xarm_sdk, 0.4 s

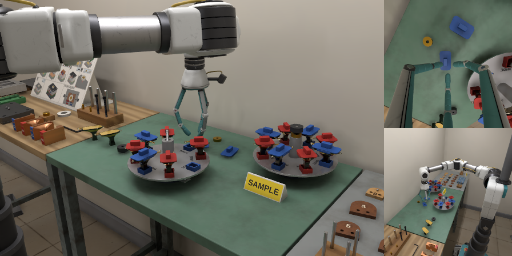R 609 -77 55, -1 0 -100, -97 -26 1, 32, tips 0 -22 199, 19 11 200, -19 11 199. Base. Camera -133 -880 496, 62 69 -36, 73 -68 -3
arm.set_servo_cartesian([609.2, -77.1, 55.2, 179.3, -0.1, -75.2])
arm.set_gripper_position(154)
arm.move_thumb(0.0, -22.4, 199.4)
arm.move_index(19.2, 11.1, 199.5)
arm.move_middle(-19.3, 10.8, 199.1)
base.move(0.0, 0.0, 0.0)

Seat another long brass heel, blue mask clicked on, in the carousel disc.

arm.set_servo_cartesian([614.8, -71.5, 38.2, 179.9, 0.0, -75.4])
arm.move_thumb(0.0, -21.8, 199.3)
arm.move_index(18.6, 11.3, 198.9)
arm.move_middle(-19.4, 10.8, 199.1)
base.move(0.1, 0.0, 0.0)
